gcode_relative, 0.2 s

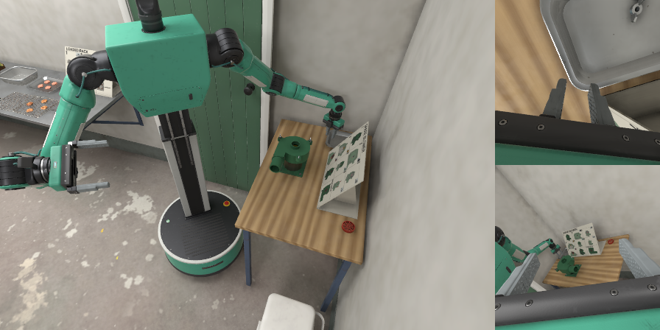R 480 -223 615, 9 99 -12, 91 -13 -40, 110. L 66 840 76, 1 -1 -100, 94 35 1, 31. Base. Camera 1116 -29 1151, -66 22 -72, 34 94 -2

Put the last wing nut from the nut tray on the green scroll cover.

T1 G91 G1 X-0.3 Y-0.5 Z0.1
T2 G91 G1 X-1.1 Y3.2 Z-2.1
